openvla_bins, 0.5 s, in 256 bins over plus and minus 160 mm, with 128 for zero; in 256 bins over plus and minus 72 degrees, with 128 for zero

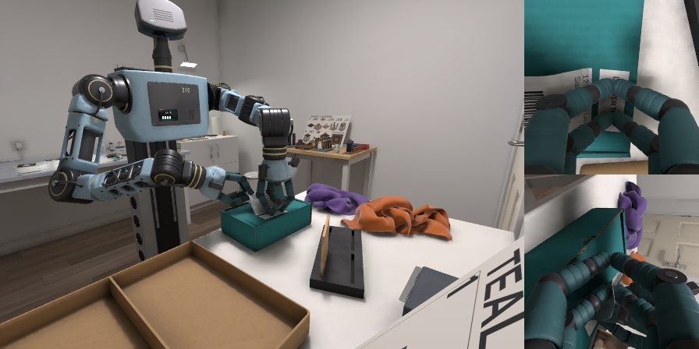R -46 50 709, 81 30 51, 37 -93 -4, 0, tips 19 -8 130, 19 6 130, -19 7 131, -19 -7 130. L 34 89 658, 2 97 25, 68 17 -72, 0, tips 18 7 129, 19 -5 129, -19 -5 129, -19 7 129. Base. Camera 331, -1 -97 -25

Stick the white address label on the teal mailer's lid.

128 128 128 128 128 128 36 128 123 129 128 136 129 128 136 129 128 119 129 128 128 128 128 128 128 0 128 128 128 128 128 128 128 129 128 128 128 128 128 128 128
